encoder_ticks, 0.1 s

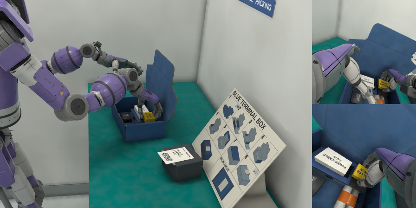R joints 45 8 -38 78 5 -72 37, 558 -45 902, 0 1 -100, 100 0 0, 39, tips 15 20 124, 21 74 126, 4 74 126, -13 73 121. L joints 18 16 -6 113 32 -56 55, 509 112 1021, 32 -76 -57, -92 -39 0, 96, tips 15 35 107, 21 -128 108, 4 -129 109, -12 -129 106. Torso joints 530. Base. Camera 97 -1344 1646, 32 84 -45, 94 -33 6
2560,2135,1618,2934,2107,1232,2468,39,15,20,124,21,74,126,4,74,126,-13,73,121,2249,2230,1983,3330,2407,1410,2672,96,15,35,107,21,-128,108,4,-129,109,-12,-129,106,530,0,0,2048

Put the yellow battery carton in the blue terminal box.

2555,2137,1618,2931,2106,1241,2468,25,15,29,123,21,68,125,4,71,125,-13,72,122,2249,2231,1983,3330,2407,1410,2671,96,15,35,107,21,-127,108,4,-129,109,-12,-129,106,530,0,0,2048
